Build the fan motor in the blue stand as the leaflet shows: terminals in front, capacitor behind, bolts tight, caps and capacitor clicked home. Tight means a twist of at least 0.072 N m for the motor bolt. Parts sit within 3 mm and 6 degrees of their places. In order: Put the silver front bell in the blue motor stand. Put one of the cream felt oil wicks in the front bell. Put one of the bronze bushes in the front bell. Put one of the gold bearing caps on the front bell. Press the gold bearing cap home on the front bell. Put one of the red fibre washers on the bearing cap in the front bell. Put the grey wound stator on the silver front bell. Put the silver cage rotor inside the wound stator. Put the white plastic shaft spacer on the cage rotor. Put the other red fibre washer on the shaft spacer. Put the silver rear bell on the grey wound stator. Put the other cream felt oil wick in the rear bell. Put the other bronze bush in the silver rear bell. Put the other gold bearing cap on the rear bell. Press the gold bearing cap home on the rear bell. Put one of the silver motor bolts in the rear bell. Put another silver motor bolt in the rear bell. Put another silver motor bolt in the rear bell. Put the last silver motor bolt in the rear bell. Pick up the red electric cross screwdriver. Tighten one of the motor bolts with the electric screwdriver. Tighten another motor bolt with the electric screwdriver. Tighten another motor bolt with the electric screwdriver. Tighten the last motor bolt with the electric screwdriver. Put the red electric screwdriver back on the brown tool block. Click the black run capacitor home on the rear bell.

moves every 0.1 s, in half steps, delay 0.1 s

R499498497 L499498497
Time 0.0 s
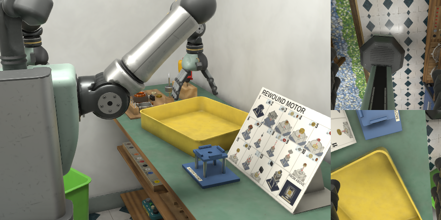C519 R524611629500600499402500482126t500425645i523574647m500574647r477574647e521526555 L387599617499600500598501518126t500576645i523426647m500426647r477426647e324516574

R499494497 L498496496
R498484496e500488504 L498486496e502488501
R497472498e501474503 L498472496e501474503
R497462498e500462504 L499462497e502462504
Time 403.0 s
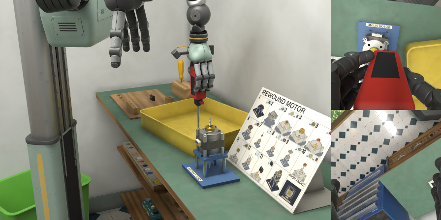C519 R479540473499600501521500598126t500425645i523574647m500574647r477574647e410455504 L525597605500600500464500593035t500526644i523476646m500473646r477477646e532492671

hold
hold
L499496502500494500500
L499496502500488500500
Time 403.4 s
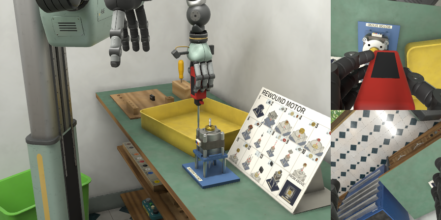C519 R478540473499600501521500598126t500425645i523574647m500574647r477574647e410455504 L525597605500600500462500593035t500526644i523476646m500473646r477477646e532492671

hold
L498496503498498499500
hold
hold
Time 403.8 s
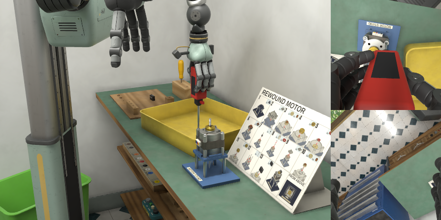C519 R479540473499600501521500598126t500425645i523574647m500574647r477574647e410455504 L525596605500600500459500591035t500526644i523476646m500473646r477477646e532493671

L498480503
L498464508500498500500
L500466528
L503476550500496500500
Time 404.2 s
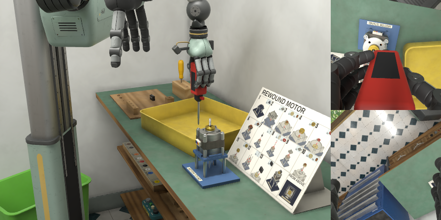C519 R478540473499600501521500598126t500425645i523574647m500574647r477574647e410455504 L525592607500600500458500591035t500526644i523476646m500473646r477477646e532490674

L507486578500492500500t500463483r500522491e500488572
L509494603500488500500e496492593
L511500620500484500500e491500611
L513504628500482500500e482506622
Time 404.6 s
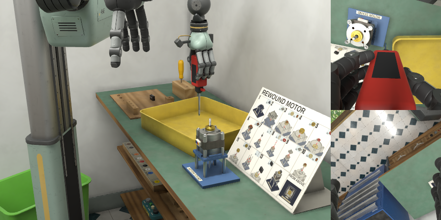C519 R479540473499600501521500598126t500425645i523574647m500574647r477574647e410455504 L528590627500600500451500587035t500527645i523476646m500473646r477477646e531488694

L511508632500480500500e472510623
L509508631500478500500e462514624
L511508627500478500500e453516616
L511510627502476501500e445520609
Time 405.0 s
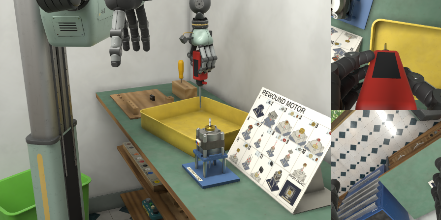C519 R479540473499600501521500598126t500425645i523574647m500574647r477574647e410455504 L530593655500600499437501578035t500527645i523476646m500474646r477477646e523491722

L510512629502474501500e435526606
L510512629500474500500e426530603
L508512632500474500500e416536599
L506512631501472498500e414536584
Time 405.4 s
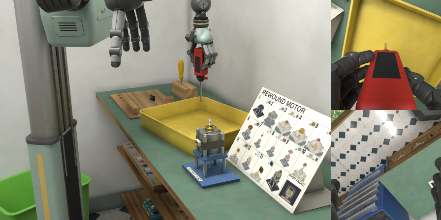C519 R479540473499600501521500598126t500425645i523574647m500574647r477574647e410455504 L533596682500600499423500564035t500527645i523476646m500474646r477477646e506498746

L504512628503472499500
L502512627502472501500
L502512627500472500500
L500514630501470498500
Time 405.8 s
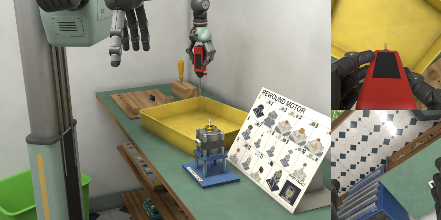C519 R479540473499600501521500598126t500425645i523574647m500574647r477574647e411455504 L534599710499600499411500546035t500527645i523476646m500474646r477477646e486508761

L498514626501470498500
L497514628502470501500
L494514629502472501500
Re503500499 L495514627501472498500e452516511
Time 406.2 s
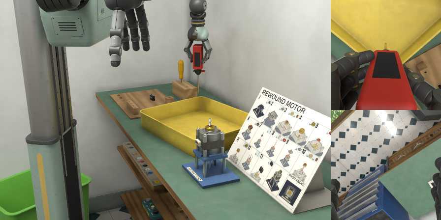C519 R478540474499600501521500598126t500425645i523574647m500574647r477574647e411455504 L534603738499600499403500526035t500527645i523476646m500474646r477477646e470517767

L491514625501472498500e463504511
L489514628503472499500
L491514625503474499500
L491514622501476498500
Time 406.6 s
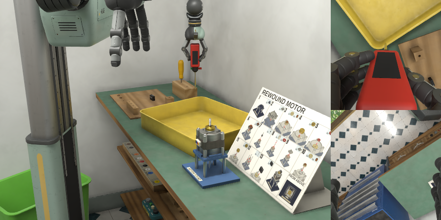C519 R478540474499600501521500598126t500425645i523574647m500574647r477574647e411455504 L532607765499600499400499506035t500527645i523476646m500474646r477477646e462518768

L490516624501476498500
L489516626503476499500
L489514621502478501500
L490514619500482500500
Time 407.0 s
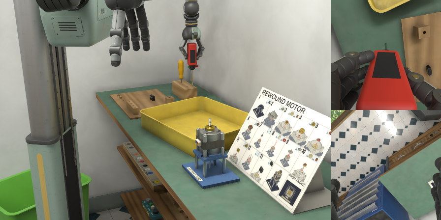C519 R479540474499600500521500598126t500425645i523574647m500574647r477574647e411455504 L530612793499600499401499488035t500527645i523476646m500474646r477477646e466517768

L490516612501484498500
L491514606503486499500
L493508586503488499500
L494504569503492499500
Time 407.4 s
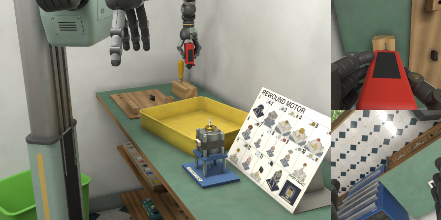C519 R479540474499600500521500598126t500425645i523574647m500574647r477574647e411455504 L528615816500600498403499477035t500527645i523476646m500474646r477477646e484519762

L493502547503494499500
L497498524
L496496511
L496494502
